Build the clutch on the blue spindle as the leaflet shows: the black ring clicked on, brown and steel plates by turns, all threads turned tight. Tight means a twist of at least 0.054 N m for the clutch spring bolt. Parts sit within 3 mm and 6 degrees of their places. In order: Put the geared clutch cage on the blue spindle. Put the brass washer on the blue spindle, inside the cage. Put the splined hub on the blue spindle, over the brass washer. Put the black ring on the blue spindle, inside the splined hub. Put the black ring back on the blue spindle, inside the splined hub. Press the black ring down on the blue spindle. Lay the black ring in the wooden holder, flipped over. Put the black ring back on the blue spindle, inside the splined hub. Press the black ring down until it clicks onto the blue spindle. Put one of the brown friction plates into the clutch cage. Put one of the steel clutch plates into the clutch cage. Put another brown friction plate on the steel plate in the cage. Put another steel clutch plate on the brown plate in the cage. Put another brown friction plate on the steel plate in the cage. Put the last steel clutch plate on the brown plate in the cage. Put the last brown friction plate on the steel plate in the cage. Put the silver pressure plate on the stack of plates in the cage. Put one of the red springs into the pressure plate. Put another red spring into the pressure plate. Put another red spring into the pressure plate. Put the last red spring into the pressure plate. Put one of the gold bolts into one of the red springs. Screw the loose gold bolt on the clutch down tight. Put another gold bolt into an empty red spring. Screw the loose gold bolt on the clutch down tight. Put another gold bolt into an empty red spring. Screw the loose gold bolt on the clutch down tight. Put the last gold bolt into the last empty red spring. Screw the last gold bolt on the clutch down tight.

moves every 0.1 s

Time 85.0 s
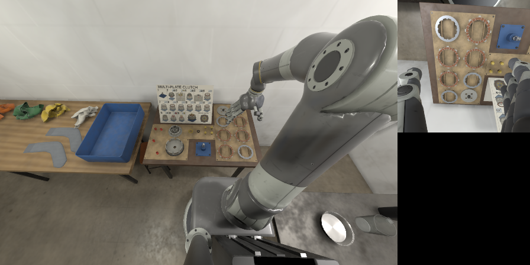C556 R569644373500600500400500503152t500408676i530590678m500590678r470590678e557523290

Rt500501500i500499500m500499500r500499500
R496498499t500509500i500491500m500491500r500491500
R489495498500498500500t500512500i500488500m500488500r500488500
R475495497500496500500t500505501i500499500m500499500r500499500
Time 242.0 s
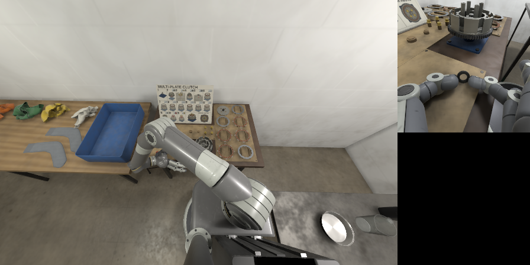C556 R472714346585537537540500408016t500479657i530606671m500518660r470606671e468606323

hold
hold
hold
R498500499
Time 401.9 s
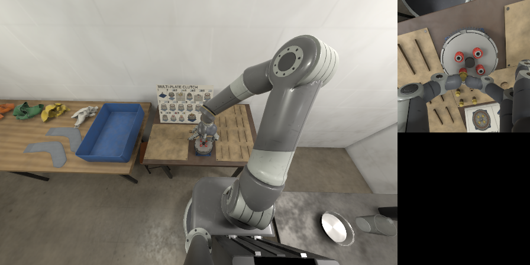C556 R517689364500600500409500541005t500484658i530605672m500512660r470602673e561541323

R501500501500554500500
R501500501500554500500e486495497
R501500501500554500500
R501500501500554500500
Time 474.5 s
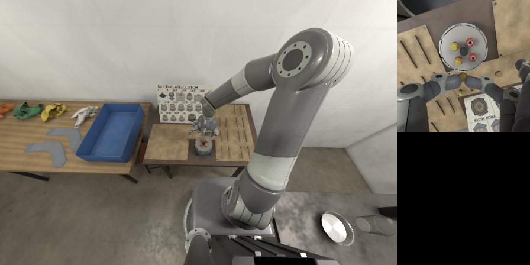C556 R515679366497600502403497525005t500484659i530600673m500512660r470600673e559535316

R487500479499445500500
R489500481499444500500
R491500485499445501500e518509507
R493500489499448501500e517511509
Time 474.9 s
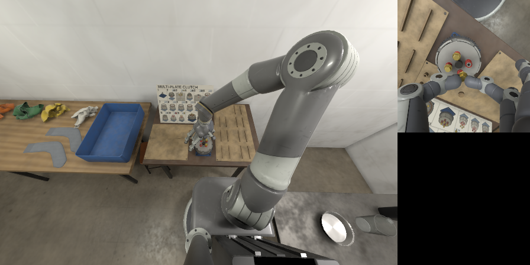C556 R510679358497600498418497443005t500484659i530600673m500512660r470600673e565537317

R495502492499458500500e512510509
R496504494500470500500
R498508497500483500500
R499510499
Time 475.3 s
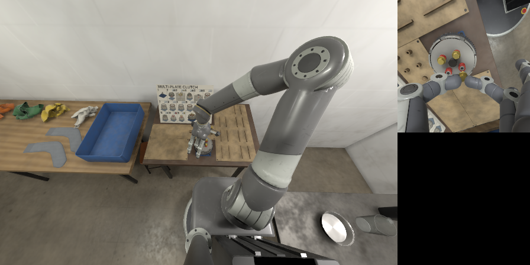C556 R509681355498600497454496411005t500484659i530600673m500512660r470600673e569541321

R500506500
R500502500
hold
hold
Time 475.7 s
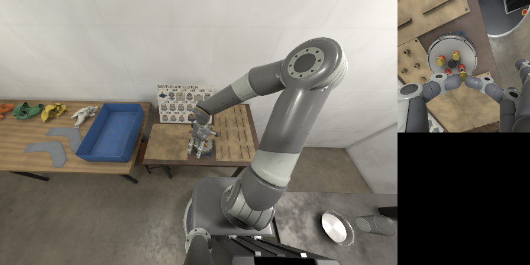C556 R508682355498600496454496411005t500484659i530600673m500512660r470600673e568542322

hold
R500501500
R500503500501500500500
R500504501
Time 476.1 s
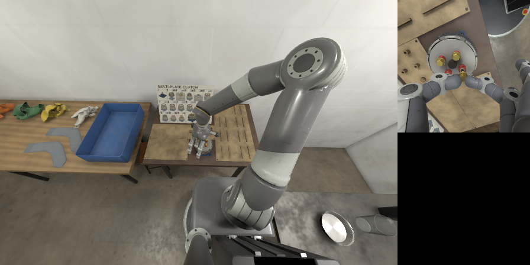C556 R509683355498600497454496411005t500484659i530600673m500512660r470600673e568542323

R500504500
R500504500
R500504500
R500503500
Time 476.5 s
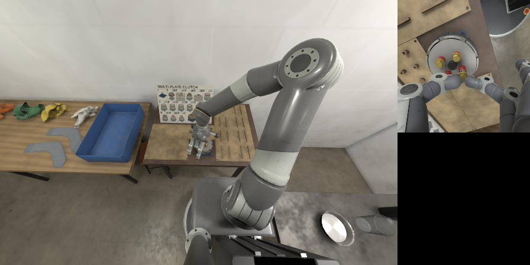C556 R508685355498600497454497411005t500484659i530600673m500512660r470600673e567543324

R500503500
R500503500
R500504500
R500504500
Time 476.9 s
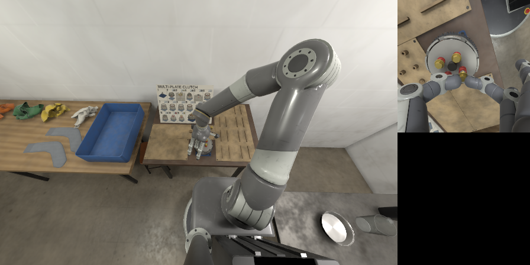C556 R508686355498600497454497411005t500484658i530600673m500512660r470600673e567543325

R500500500
hold
hold
hold
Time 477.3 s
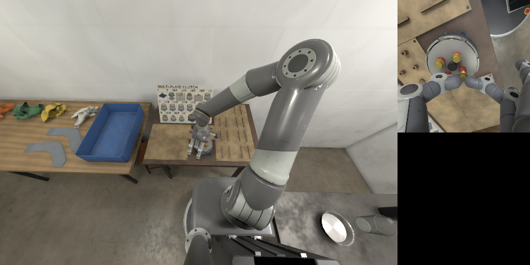C556 R508686355498600497454497411005t500484658i530600673m500512660r470600673e567543325

hold
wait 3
R500501500
R500502500
hold
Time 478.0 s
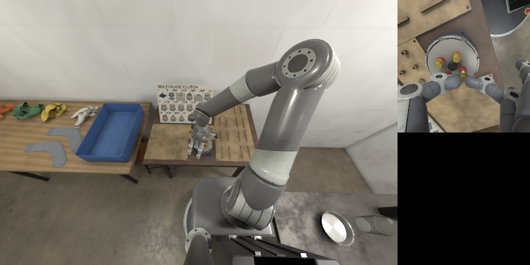C556 R508686355498600497454497411005t500484658i530600673m500512660r470600673e567543325

hold
hold
R500500500
R501500500
R501500500
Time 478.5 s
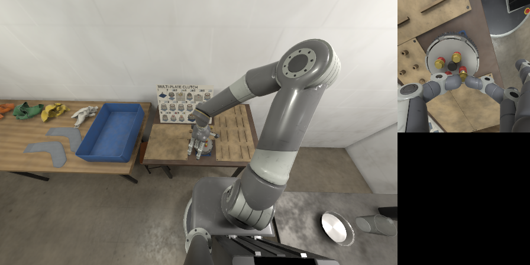C556 R509686355498600497454497411005t500484658i530600673m500512660r470600673e567543325

R500498499
R500499499
R500501499
R500502500
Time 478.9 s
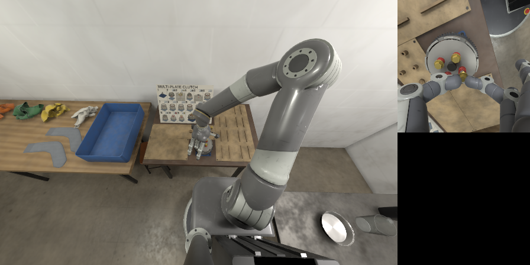C556 R509686355498600497454497411005t500484658i530600673m500512660r470600673e567543324

R500502500
R500502500
R500502501
R499501501
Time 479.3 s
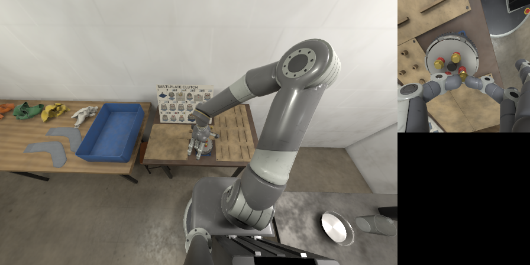C556 R508686355498600497454497411005t500484658i530600673m500512660r470600673e567543325

R499500500
R499500500
R499499501
R499499502
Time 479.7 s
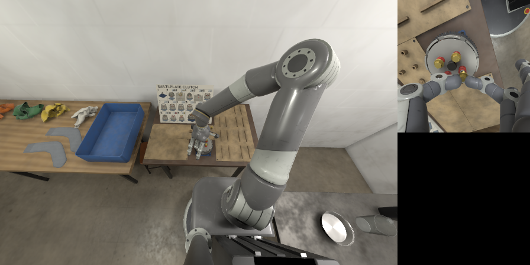C556 R508686355498600497454497411005t500484658i530600673m500512660r470600673e567543325

R500500501
R500501500
R500502500
R500502500
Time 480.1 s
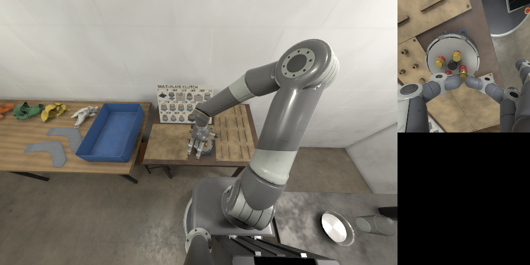C556 R508686356498600497454497411005t500484658i530600673m500512660r470600673e567544325

R500502500
R500502500
R500502500
R500502500
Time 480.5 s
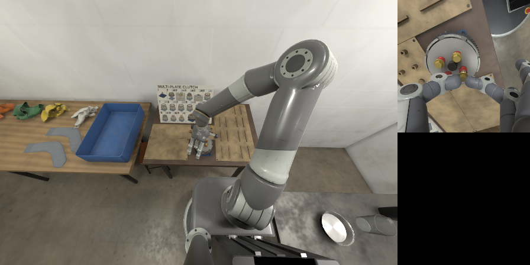C556 R508687356498600497454497411005t500484658i530600673m500512660r470600673e566544326

R500502500
R500502500
hold
R500501500
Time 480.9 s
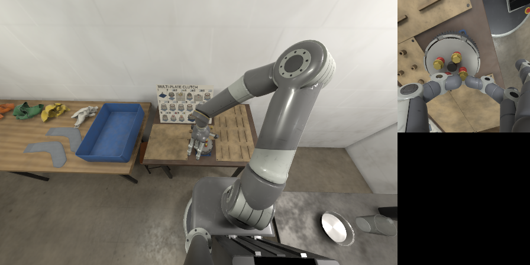C556 R508688356498600497454497411005t500484658i530600673m500512660r470600673e566545326

R500502500
R500502500
R500503500
hold
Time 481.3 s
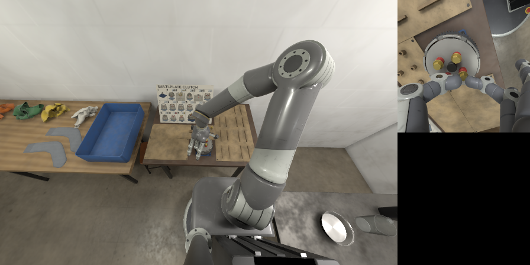C556 R508689356498600497454497411005t500484658i530600673m500512660r470600673e566545327

R500503500
hold
R501502500
hold
R500500500
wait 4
R500500500500502500500
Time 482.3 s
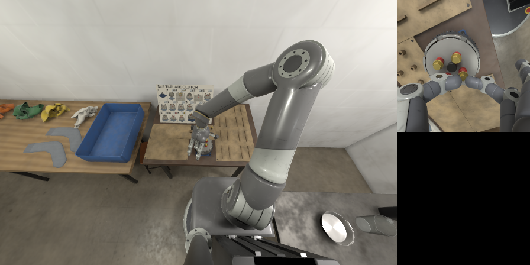C556 R508689355498600497454497411005t500484658i530600673m500512660r470600673e566545327

R500500500502511499500
R500500500503521498500
R499500500501533498500
R500500501500542499500
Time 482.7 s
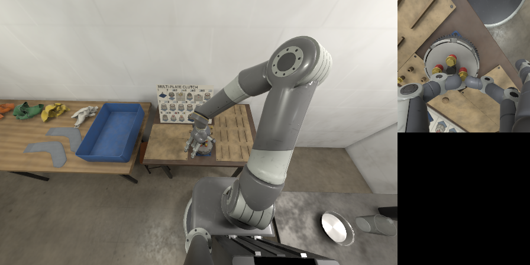C556 R508689356500600500423500436005t500484658i530600673m500512660r470600673e561542325

R500500501500547500500
R500500501500551500500
R500500501500553500500
R501500501500553500500e486494495
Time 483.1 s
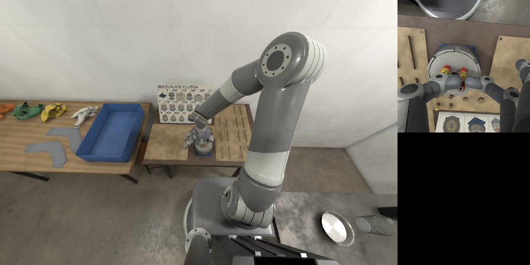C556 R508689356500600500401500510005t500484658i530600673m500512660r470600673e553539322

R501500501500554500500
R501501501500554500500
R501500501500554500500
R501500501500554500500
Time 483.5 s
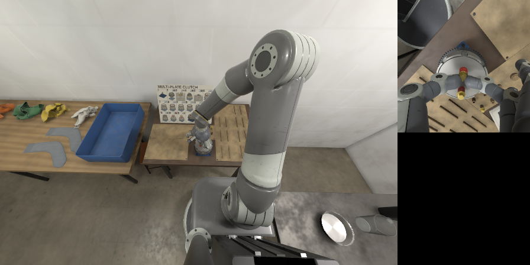C556 R508689356500600500441500581005t500484658i530600673m500512660r470600673e547536320

R502500500500555500500
R502500500500554500500
R501500500500554500500e486497494
R501500500500554500500
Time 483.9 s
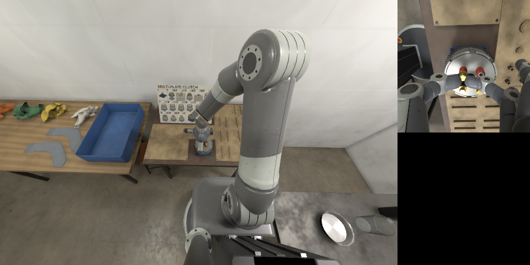C556 R509689356500600500521500598005t500484658i530600673m500512660r470600673e540534317

R501500499500554500500
R501500499500554499500
R501500499500554499500
R501500499500554500500
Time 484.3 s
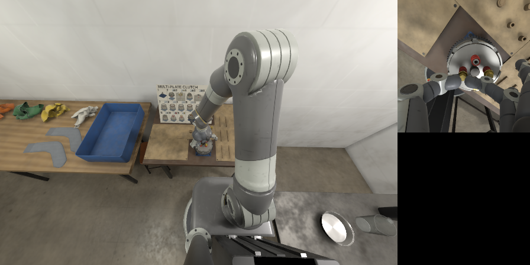C556 R509689355500600500587500549005t500484659i530600673m500511660r470600673e532533314

R500500499500554500500e487499494
R500501499500554500500
R500500500500554500500
R500500500500554499500
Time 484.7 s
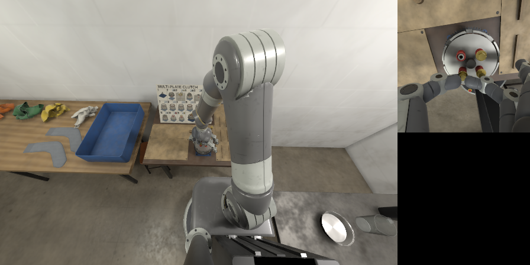C556 R509689355500600500595500468005t500484659i530600673m500511660r470600673e526533311

R500500500500551499500
R500500500500547500500
R500501500500537500500
R500501500500527500500
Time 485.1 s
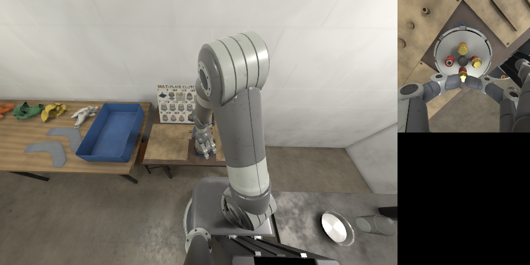C556 R508689355500600500556500417005t500484658i530600673m500512660r470600673e519533308

R500500500500515500500
R500500500500505500500
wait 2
R501500500t500502499m500497499
R501499500500499500500t500501500m500499500
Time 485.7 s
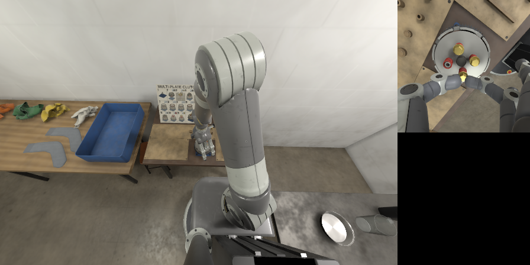C556 R508689355500600500548500412005t500484659i530600673m500512660r470600673e517533308

R501498500500493500500t500499500m500501500e506498501
R501497500500485500500t500497500m500503500
R501498500500472500500t500495500m500505500
R500499500500460500500t500497500i500508496r500508496
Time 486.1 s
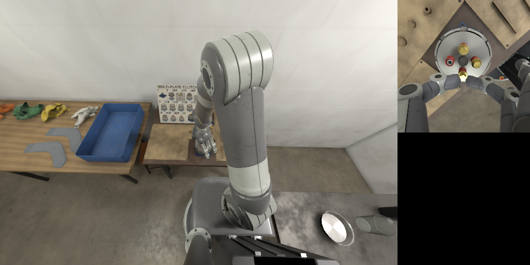C556 R509688355500600500568500427009t500482659i530600673m500514660r470600673e520533308

R501499501500452500500i500516490r500514491
R501499501500448500500t500500499i500518488r500516490
R500500501500446500500i500514490r500514490
R500500501500445500500i500509493r500510492
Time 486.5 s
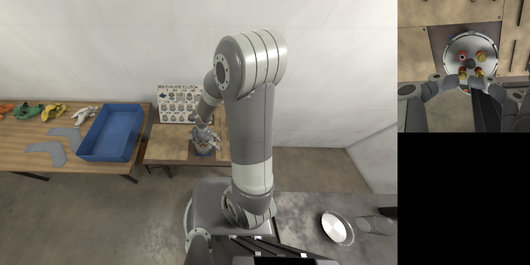C556 R509688356500600500600500497013t500481658i530618662m500517661r470617663e527532311

R500500501500445500500i500506495r500507494e518501508
R500500501500445500500i500504497
R500500501500446500500r500503498
R499500500500446500500
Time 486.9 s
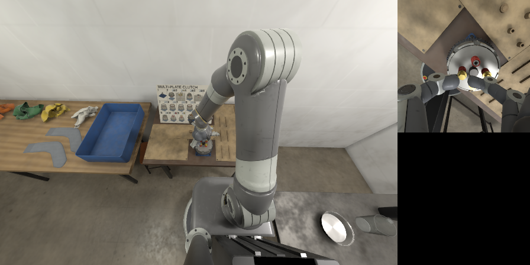C556 R509688356500600500568500573013t500481658i530625657m500517661r470624657e534533314

R499500500500445500500
R499500500500445500500
R499500500500446500500
R499500500500446500500e519505508
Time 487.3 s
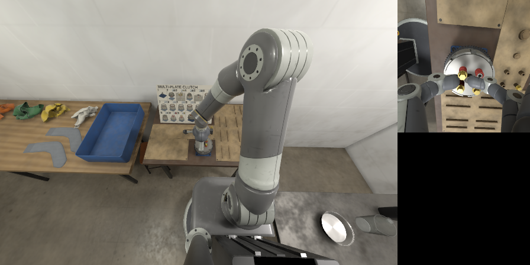C556 R508688356500600501490499599013t500481658i530625657m500517661r470625657e540534316

R499500500500446500500
R500500499499446500500
R500500499500445500500
R500500499500445500500
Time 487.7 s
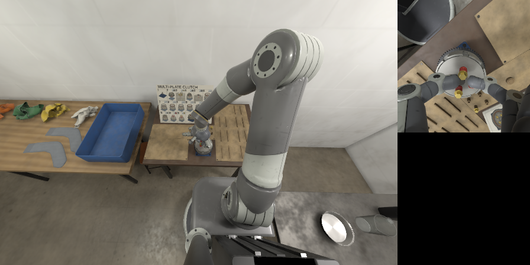C556 R508688356500600500418500558013t500481658i530625657m500517661r470625657e549536319

R500500499500445500500
R500500500500446500500
R500500499500447500500
R500500499500448500500
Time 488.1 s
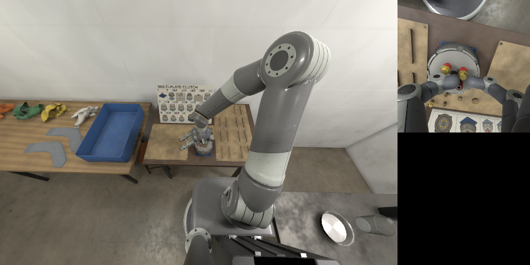C556 R508688355500600500403500478013t500481658i530625657m500517661r470625657e556539322

R500501499500450500500e517509507
R501502499500454500500
R501502500500462500500
R500502500500472500500
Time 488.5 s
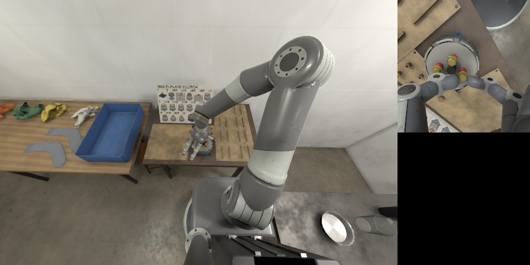C556 R508688355500600500440500420013t500481658i530625657m500517661r470625657e562542325

R500502500500485500500
hold
hold
Rt500503500m500496499
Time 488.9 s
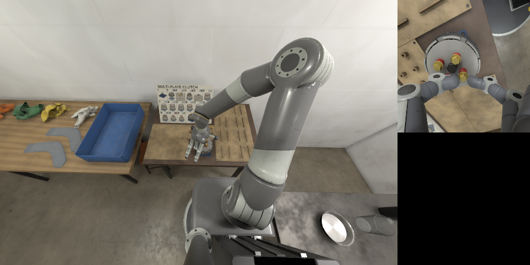C556 R508689355500600500451500413013t500481658i530625657m500517661r470625657e563543326

Rt500505500m500494499
hold
Rt500504500m500495500
Rt500499500m500499500
Rt500501498i500499501m500497498r500498501
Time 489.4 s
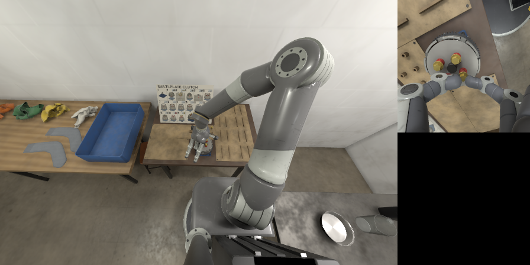C556 R508689355500600500451500413005t500484658i530625657m500512661r470625657e563543325

Rt500502498i500494505m500495497r500494505
R500500500500509500500i500491507m500496497r500493506
R500499500500520500500t500503499i500492507m500495498r500492506
R499499500500532500500i500492506r500492506
